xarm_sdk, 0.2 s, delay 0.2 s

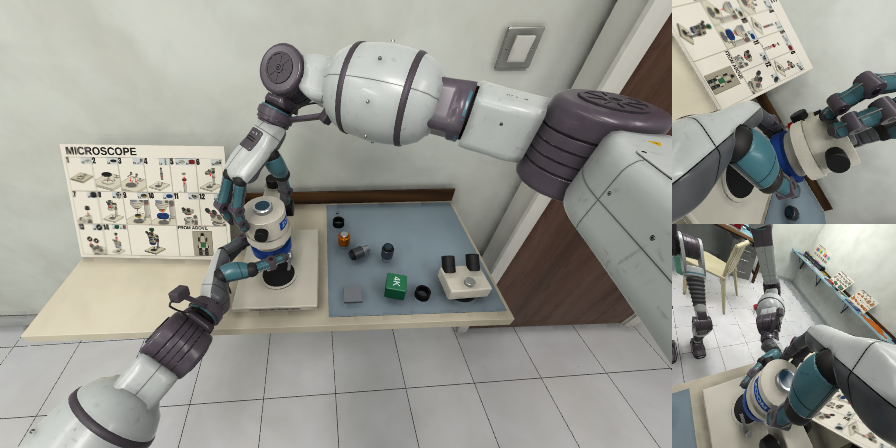R 689 122 976, 0 0 -100, -64 77 0, 82, tips 21 6 153, 34 109 155, 9 109 154. L 681 126 867, 52 -85 -2, -84 -52 16, 86, tips 20 -11 156, 34 -113 157, 9 -121 155. Base. Head -3 43. Camera 232 -4 1351, 73 -4 -68, -5 -100 0
right.set_servo_cartesian([688.5, 121.5, 976.3, -179.8, 0.0, -140.2])
right.set_gripper_position(589)
right.move_thumb(21.1, 5.7, 153.3)
right.move_index(34.0, 108.6, 154.7)
right.move_middle(9.4, 108.6, 154.4)
left.set_servo_cartesian([680.8, 125.7, 867.4, 96.1, -80.5, 25.5])
left.set_gripper_position(614)
left.move_thumb(19.8, -10.8, 155.8)
left.move_index(33.9, -113.4, 156.9)
left.move_middle(8.9, -121.0, 154.6)
base.move(0.0, 0.0, 0.0)
head.move(-3.0, 42.8)

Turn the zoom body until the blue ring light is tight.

right.set_servo_cartesian([688.9, 120.6, 976.0, -179.9, -0.1, -174.3])
right.set_gripper_position(468)
right.move_thumb(23.3, 26.7, 152.2)
right.move_index(32.8, 98.3, 154.6)
right.move_middle(8.5, 97.3, 153.2)
left.set_servo_cartesian([680.9, 125.3, 867.3, 96.2, -80.3, 25.4])
left.set_gripper_position(505)
left.move_thumb(21.5, -20.3, 156.5)
left.move_index(32.7, -105.3, 157.7)
left.move_middle(9.0, -120.3, 154.7)
base.move(-0.1, 0.1, 0.0)
